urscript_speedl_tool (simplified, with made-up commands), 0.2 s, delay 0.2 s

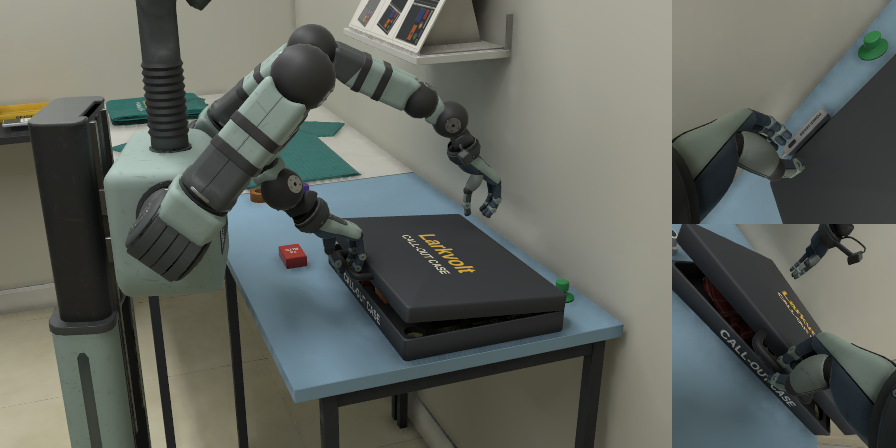R 4 602 1310, 9 100 3, 94 -9 32, 1, tips 13 30 105, 18 44 105, 3 43 105, -11 42 103. L 271 579 1515, -18 98 -7, -93 -19 -31, 31, tips 13 -17 105, 17 -61 105, 3 -61 105, -11 -62 102. Base. Camera 1484, -1 37 93, 100 2 0

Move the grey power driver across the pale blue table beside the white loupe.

right: speedl(in_tool([0.000, 0.000, 0.000, 0.00, 0.00, 0.00]), a=5)
right: rq_move(255)
right: set_thumb([0.000, 0.000, 0.000])
right: set_index([0.000, 0.000, 0.000])
right: set_middle([0.000, 0.000, 0.000])
right: set_ring([0.000, 0.000, 0.000])
left: speedl(in_tool([0.000, -0.074, 0.017, 0.00, 0.00, 0.00]), a=5)
left: rq_move(155)
left: set_thumb([0.000, 0.000, 0.000])
left: set_index([0.000, 0.000, 0.000])
left: set_middle([0.000, 0.000, 0.000])
left: set_ring([0.000, 0.000, 0.000])
set_base([0.000, 0.000, 0.00])
